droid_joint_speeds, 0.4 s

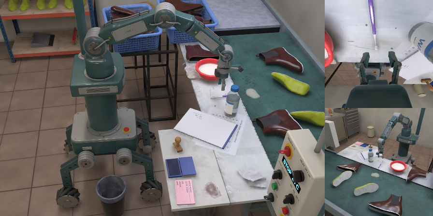R joints 8 60 69 0 51 -14, 650 -85 757, 0 0 -100, 11 -99 0, 44. Base. Camera 185 -1535 1894, 8 75 -66, 99 -10 0

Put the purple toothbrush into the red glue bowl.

[-0.09, 0.54, -0.89, 0.00, 0.35, 0.07, 0.37, 0.000, 0.000, 0.000]
